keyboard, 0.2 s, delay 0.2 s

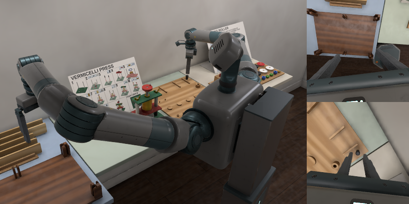R 260 1002 1895, 0 100 0, 13 0 99, 37. L -382 738 906, 0 100 0, 64 0 77, 128. Base. Camera 1080, 1 56 83, 100 -3 0

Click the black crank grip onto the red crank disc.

R> f10
